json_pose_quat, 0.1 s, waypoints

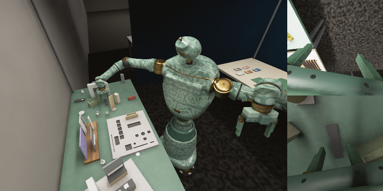R 400 -647 52, -1 0 -100, 92 -38 -1, 50. L 313 452 367, 20 16 -97, -60 80 0, 110. Base. Camera 910 369 908, -57 -55 -62, -67 74 -5
{"right": {"position": [0.400, -0.647, 0.052], "rotation": [0.003, -0.832, -0.555, 0.003], "gripper": 0.050}, "left": {"position": [0.313, 0.452, 0.367], "rotation": [0.122, -0.313, 0.941, 0.043], "gripper": 0.110}, "base": [0.000, 0.000, 0.000]}

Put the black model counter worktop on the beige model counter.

{"right": {"position": [0.400, -0.649, 0.046], "rotation": [0.000, -0.833, -0.553, 0.002]}, "left": {"position": [0.314, 0.453, 0.367]}}
